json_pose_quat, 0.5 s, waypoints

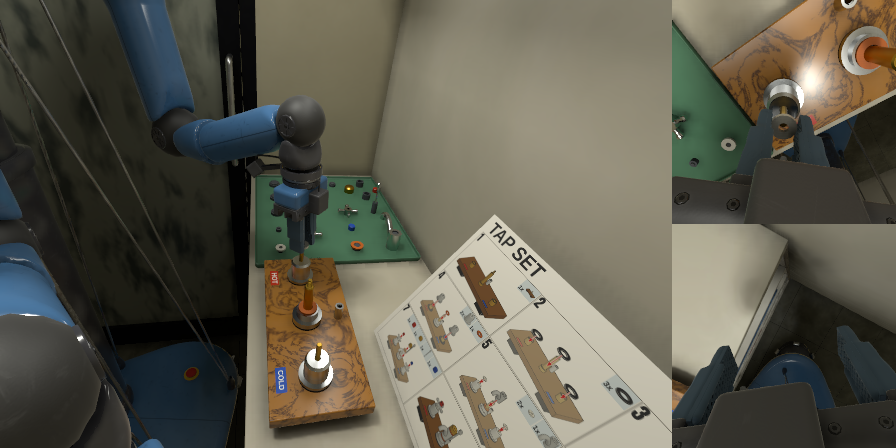R 344 -463 132, 18 -16 -97, -68 -73 0, 94. L 425 -7 131, 7 -4 -100, -54 -84 0, 23. Base. Camera 433 -507 511, 8 83 -56, 99 -2 11
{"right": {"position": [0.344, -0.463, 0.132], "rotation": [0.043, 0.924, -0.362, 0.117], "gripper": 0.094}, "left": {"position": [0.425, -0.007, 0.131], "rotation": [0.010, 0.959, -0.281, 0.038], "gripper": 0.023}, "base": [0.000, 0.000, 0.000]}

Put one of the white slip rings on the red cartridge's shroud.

{"left": {"position": [0.425, -0.007, 0.098], "gripper": 0.036}}
